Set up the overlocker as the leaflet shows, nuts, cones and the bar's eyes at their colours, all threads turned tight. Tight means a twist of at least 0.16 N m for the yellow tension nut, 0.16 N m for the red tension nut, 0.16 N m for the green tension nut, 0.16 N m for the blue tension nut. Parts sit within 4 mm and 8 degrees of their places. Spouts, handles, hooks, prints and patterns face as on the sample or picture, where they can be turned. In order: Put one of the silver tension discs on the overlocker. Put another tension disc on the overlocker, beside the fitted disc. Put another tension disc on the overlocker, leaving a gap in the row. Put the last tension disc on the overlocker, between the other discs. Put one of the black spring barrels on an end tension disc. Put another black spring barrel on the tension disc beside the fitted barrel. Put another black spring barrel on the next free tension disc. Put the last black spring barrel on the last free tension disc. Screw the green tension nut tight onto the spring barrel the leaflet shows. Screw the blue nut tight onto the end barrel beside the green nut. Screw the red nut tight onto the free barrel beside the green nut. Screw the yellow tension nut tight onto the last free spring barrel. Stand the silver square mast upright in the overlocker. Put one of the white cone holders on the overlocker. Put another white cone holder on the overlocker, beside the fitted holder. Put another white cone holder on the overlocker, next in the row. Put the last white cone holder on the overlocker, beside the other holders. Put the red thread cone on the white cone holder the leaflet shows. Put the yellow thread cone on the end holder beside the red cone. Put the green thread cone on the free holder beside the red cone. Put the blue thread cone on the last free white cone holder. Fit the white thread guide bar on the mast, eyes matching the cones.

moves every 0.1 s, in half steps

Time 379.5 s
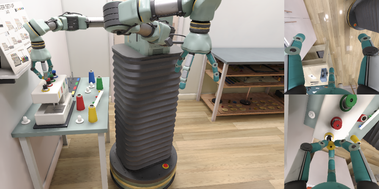C528 R378605490501600500600499509018t500481646i515508646m486508646e398547558 L545566409500600500453500588142t500582647i571459647m429459647e482523432

R494520491499492503500
Rt500510496i490493495m509493495
hold
hold
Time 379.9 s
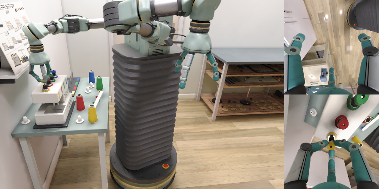C528 R377608488500600500599500513019t500481646i515508647m485508646e399549556 L545566410500600500453500588142t500582647i571459647m429459647e482523432

R502498504500500500500
hold
hold
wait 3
R500496506
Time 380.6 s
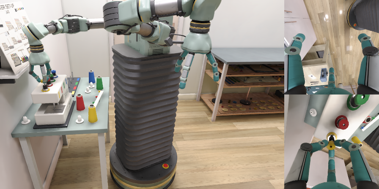C528 R377608488500600500599500513019t500481646i515508647m485508646e399550556 L545566410500600500453500588142t500582647i571459647m429459647e482523432

R501496508
hold
hold
hold
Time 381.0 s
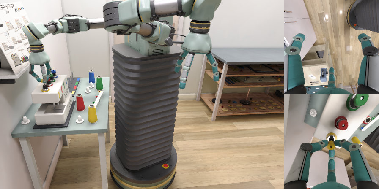C528 R377608489500600500599500513019t500481646i515508647m485508646e399549557 L545566410500600500453500588142t500582647i571459647m429459647e482523432

hold
R503498503
R506504504m508492495
R506508504
R504512505
R503512503
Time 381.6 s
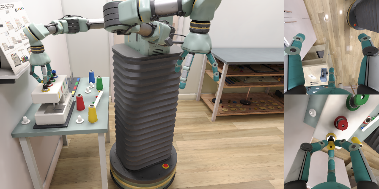C528 R377610489500600500599500513019t500481647i515508647m485508646e399550557 L545566409500600500453500588142t500582647i571459647m429459647e482523432

R502512504
R503512503
R502512504
R502512504
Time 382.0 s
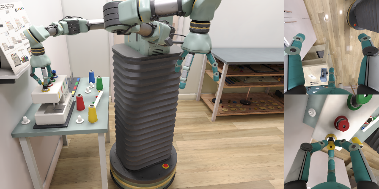C528 R377612489500600500599500513019t500481647i515508647m485508646e399552557 L545566409500600500453500588142t500582647i571459647m429459647e482523432

R502510504
R502496504t500511495i489492494m510493495
R502496504t500512494m510492494
hold
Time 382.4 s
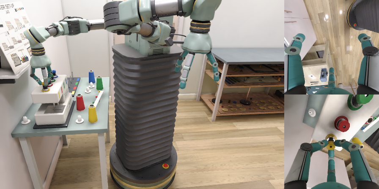C528 R377612489500600500599500513019t500481646i515508647m485508646e399552557 L545566410500600500453500588142t500582647i571459647m429459647e482523432

hold
hold
hold
R502498504500542500500t500510495i490492494m509493495
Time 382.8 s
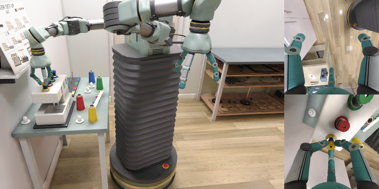C528 R377612489500600500599500513019t500481646i515508647m485508646e399552557 L545566409500600500453500588142t500582647i571459647m429459647e482523432

R502498504500586500500
R502498504500622500500
R502498506500634500500
R502498506500638500500t500511495
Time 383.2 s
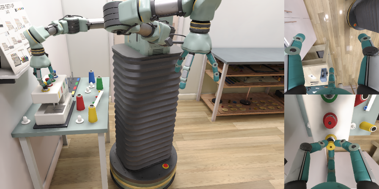C528 R377613489500600500587500451019t500481646i515508646m485508646e399550556 L545566409500600500453500588142t500582647i571459647m429459647e482523432

R502498506500638500500t500513495i488491494m512491494e506474489
R502498506500638500500t500514494i487491492m514490492
R502496506501638502500i486490492
R502498506501638502500m515489491
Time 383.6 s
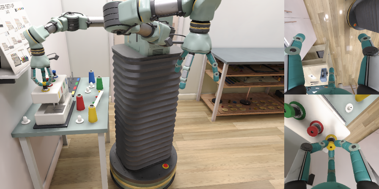C528 R377613489500600500527500404019t500482646i514508646m484508646e399545556 L545566409500600500453500588142t500582647i571459647m429459647e482523432

R502498506501638502500
R503498507500638500500
R503498507500638500500e511478489
R503498507500638500500e512478487
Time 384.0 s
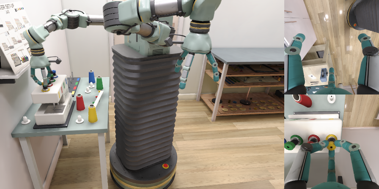C528 R377613489500600500452500412018t500483646i515509647m485509646e400541555 L545566409500600500453500588142t500582647i571459647m429459647e482523432

R505498507500636500500
R505498507500638500500
R505498507500638500500e506500489
R505498507500638500500e503508492
